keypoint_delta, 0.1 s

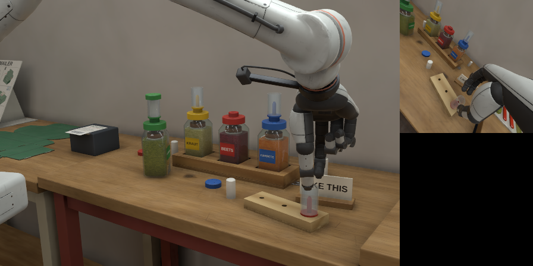R 200 288 826, 2 100 3, 36 -4 93, 41, tips 21 35 176, 33 97 178, 9 98 178, -14 57 94, -30 56 85. Base. Camera 393, -1 24 97, 100 3 0

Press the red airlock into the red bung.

R500500501499500495502500504t500500500i500500500m500500500l501500500 B500500500
